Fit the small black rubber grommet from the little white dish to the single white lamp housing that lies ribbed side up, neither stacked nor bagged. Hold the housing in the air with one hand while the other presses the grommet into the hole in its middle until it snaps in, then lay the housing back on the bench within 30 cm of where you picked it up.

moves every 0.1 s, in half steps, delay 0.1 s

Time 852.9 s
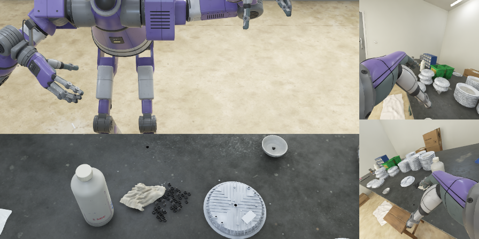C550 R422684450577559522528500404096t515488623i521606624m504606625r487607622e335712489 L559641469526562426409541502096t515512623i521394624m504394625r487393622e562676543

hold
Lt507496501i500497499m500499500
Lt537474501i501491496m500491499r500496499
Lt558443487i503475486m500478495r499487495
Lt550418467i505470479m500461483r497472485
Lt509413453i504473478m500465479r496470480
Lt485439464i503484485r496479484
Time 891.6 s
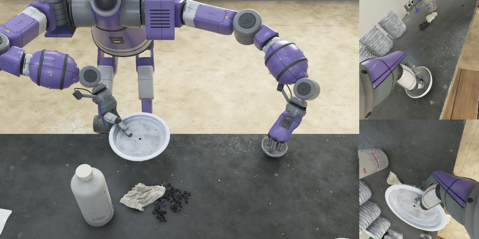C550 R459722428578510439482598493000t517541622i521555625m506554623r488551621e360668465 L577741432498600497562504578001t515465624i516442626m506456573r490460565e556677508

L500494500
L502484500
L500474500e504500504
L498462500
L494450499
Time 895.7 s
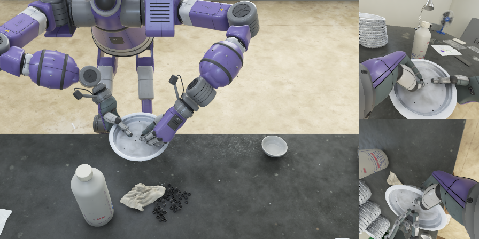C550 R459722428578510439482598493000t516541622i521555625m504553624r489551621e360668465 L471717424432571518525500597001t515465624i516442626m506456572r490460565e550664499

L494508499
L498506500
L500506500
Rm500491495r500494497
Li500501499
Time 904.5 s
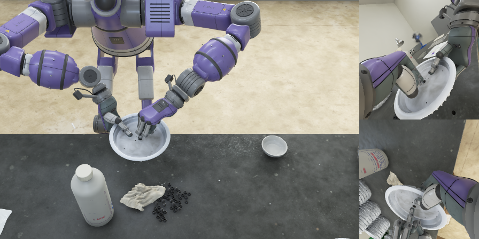C550 R459722428578510439482598493000t516541622i521555625m505554624r488552621e360669465 L470717424464588470567547557000t521456580i518452625m506456574r490460567e553667504

L510464503509500491500
L514464504512500487500
L510478503507500491500
L504492500502500496500
hold
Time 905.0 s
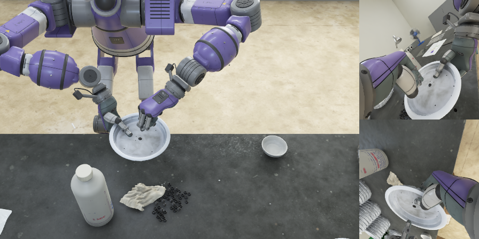C550 R459722428578510439482598493000t516541623i521555625m505554624r488552621e360669465 L473709425471592475570538560000t521456580i518452625m506456574r490460567e553662506

hold
L496508500506500499500
L492516497512500497500
L489524495517502496500
L487528492519502494500
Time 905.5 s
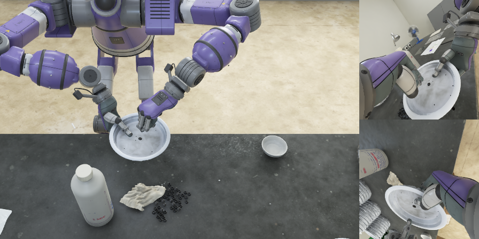C550 R459722428578510439482598493000t516541623i521555625m505554624r488552621e360669465 L472711425472594480571534562000t521456580i518452625m506456574r490460567e551661503

L491526495513500495500
L496520498506500499500
L500520500
L502520500
L502518502498500502500
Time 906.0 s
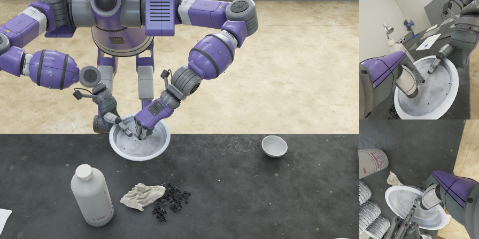C550 R459722428578510439482598493000t516541623i521555625m505554624r488552621e360669465 L470717424475596490572526564000t521456580i518452625m506456574r490460567e548661498

L502520502
L502522502498498502500
L502526502498498502500
L502530502498500502500i499501500
L504534504500500502500
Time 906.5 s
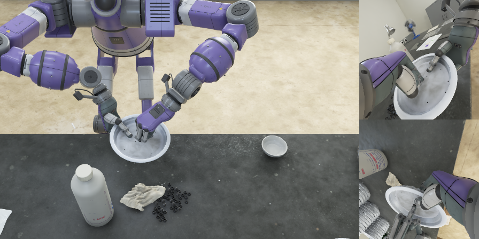C550 R459723428578512438481598494000t516542622i521556625m505555624r487553621e360669465 L470721424472595487571529564000t521456580i518451625m506456574r490460567e549663498

Rt508543468i498468482m500486492r501493497 L504532502504500502500
L506532501508500503500i500502499
L506530501509500505500
L506528501511500505500
L506526501513500506500i501506498
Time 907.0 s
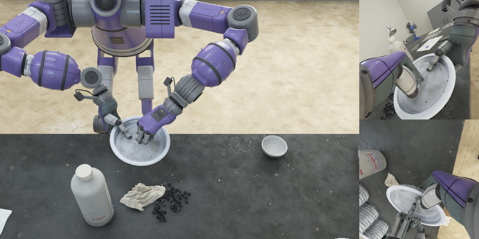C550 R459724428578513438480598495000t517545621i521559626m509558625r487556622e361668465 L470723424467594489569532565000t521456580i517450625m506456574r490460567e550668499

Rt506539470 L506526501513500506500
L504526500514500504500
L504526500510500503500i500504499
L502524504506502501500i500504499
Li500503499
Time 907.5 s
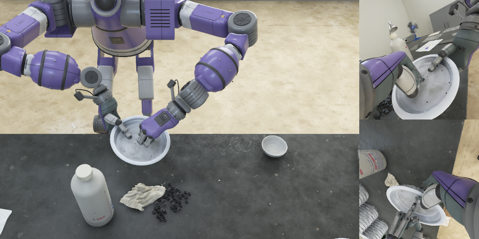C550 R459724428578513439479598495000t517546621i521559626m509559625r487557622e361668465 L470723424460591497567532567000t521456580i517452625m506456574r490460567e550672498

hold
hold
L502516504
L502504504
L501490506
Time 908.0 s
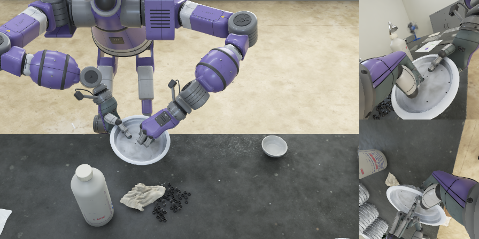C550 R459723428578513439480598495000t517546621i521559626m509559625r487557622e361668465 L471723424459591498567532567000t521456580i517452625m506456574r490460567e550672498

L499476506
L501466506497500494500
Rt506541469m496486493r501494497 L503460508491500491500
L505460509489500491500i500499500
L505470509489500491500i500498501
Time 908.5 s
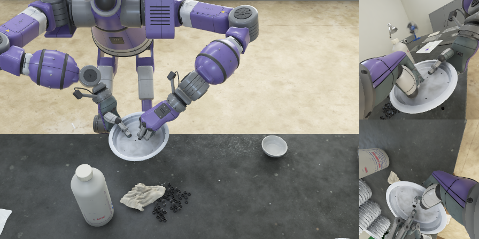C550 R460721428578510439482598493000t518545621i521559626m507556624r487552621e360668465 L471715425463593495568530567000t521456580i518454624m506456574r490460567e551667500

Rt505540469i498465480r501497499 L504484504493500493500
Li500498501
hold
hold
L504492502
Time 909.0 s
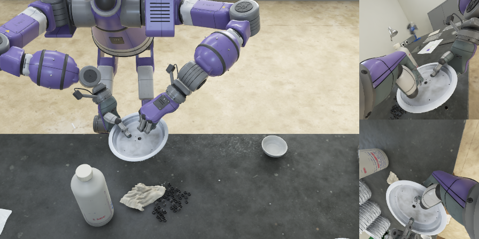C550 R459722428578510439482598493000t519546621i521559626m504555624r488552621e360669465 L472711426468594490570531565000t521456580i518453624m506456574r490460567e552664502

Rt503540470m501487493r500497499 L512482503
L523466507
R502500502 L533454508498498500500
R507500513508496499500 L549450510496494500500
R513500528518492500500e508476501 L563454509496490500500
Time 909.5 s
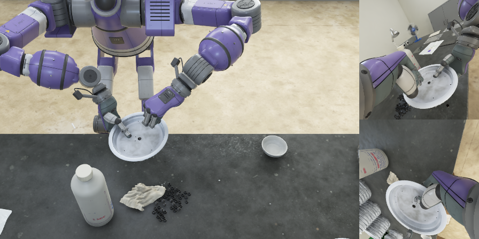C550 R460722428578510439482598493000t518546621i521559626m502555624r488552621e360669465 L477704427468594489569531565000t521456580i518452625m506456574r490460567e554664507

R521500545528486499500m503486492 L580466507494486501500
R527502562538482498500 L588478504490480501500
R532498570545480497500t502540469m500487493e516462504 L593488501488476501500
R535494579549478494500m496491496 L597492501486474502500
R537488583550478490500m497489495 L598494502486474502500
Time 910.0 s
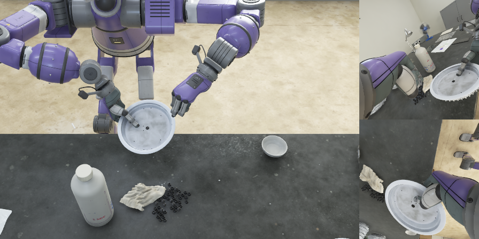C550 R465723442585526455482596520000t519545621i522559626m508556624r488552621e362661466 L499696428470592477558537573000t521456580i518452625m506456574r490460567e560671522

R538482587552478488500m501486492 L598496502488474501500
R536478585550478486500 L597494499488474501500
R535480583548480482500 L597494499486474500500
R535486579549482480500t502539470m500487493 L597494501486474500500
R533492576549482478500 L595494501488474503500
